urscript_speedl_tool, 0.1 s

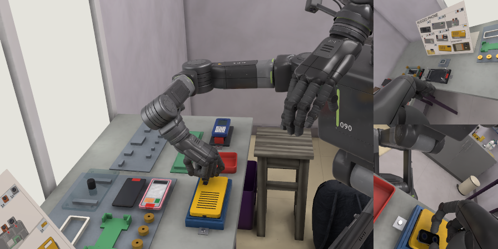R 6 611 891, 0 100 -1, 95 0 -30, 6, tips 17 32 107, 26 60 109, 6 45 63, -10 42 56, -22 42 51. L 199 318 643, 0 100 0, 84 0 55, 96, tips 15 12 123, 21 -106 124, 4 -106 125, -13 -107 122, -28 -104 102. Base. Camera 660, -3 45 89, 100 7 0

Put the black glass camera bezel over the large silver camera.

speedl(in_tool([-0.001, -0.004, 0.002, 0.00, 0.00, 0.00]), a=5) # right
rq_move(255) # right
set_thumb([0.000, 0.000, 0.000]) # right
set_index([0.000, 0.000, 0.000]) # right
set_middle([0.000, 0.000, 0.000]) # right
set_ring([0.000, 0.000, 0.000]) # right
set_little([0.000, 0.000, 0.000]) # right
speedl(in_tool([0.000, 0.000, 0.000, 0.00, 0.00, 0.00]), a=5) # left
rq_move(0) # left
set_thumb([0.000, 0.000, 0.000]) # left
set_index([0.000, 0.000, 0.000]) # left
set_middle([0.000, 0.000, 0.000]) # left
set_ring([0.000, 0.000, 0.000]) # left
set_little([0.000, 0.000, 0.000]) # left
set_base([0.000, 0.000, 0.00])
